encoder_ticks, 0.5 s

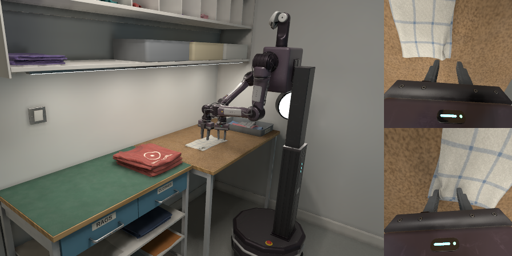R joints 63 3 -123 46 -49 2 36, 482 -81 817, -3 -1 -100, 96 27 -3, 38. L joints 0 -1 -5 88 10 -84 -98, 462 201 897, 6 0 -100, -100 5 -6, 38. Torso joints 939. Base. Camera -564 1828 1517, 55 -79 -28, -81 -58 3
2767,2086,649,2574,1496,2073,2456,38,2045,2040,1991,3051,2161,1087,932,38,939,0,0,2048

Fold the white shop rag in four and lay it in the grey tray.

2760,2079,647,2561,1500,2074,2453,41,2046,2040,1991,3049,2161,1087,932,38,939,0,0,2048
